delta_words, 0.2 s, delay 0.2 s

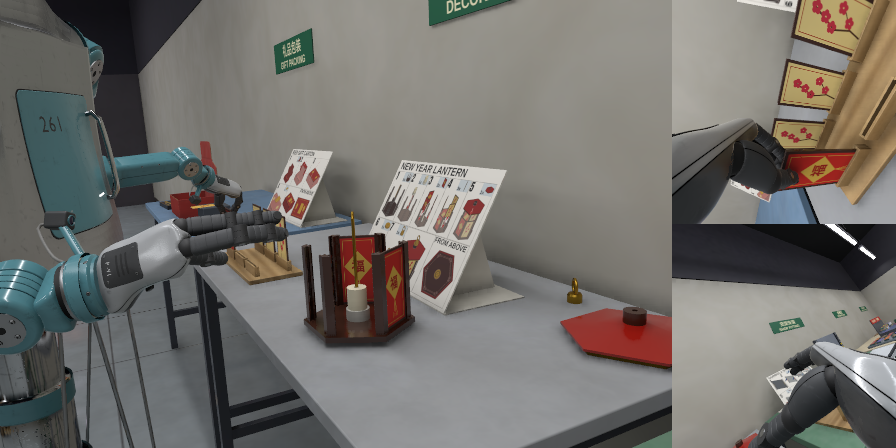R -105 120 546, 76 13 64, 62 -43 -66, 96, tips 15 -12 123, 21 106 124, 4 106 125. L -323 244 1516, -18 80 57, -91 8 -41, 2, tips 15 -38 125, 21 -54 126, 4 -55 126. Base. Camera 385, -1 19 98, 100 7 0

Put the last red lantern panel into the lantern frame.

R right 0 L up 27 close 2t500496498i500500499m500500499 B500500500
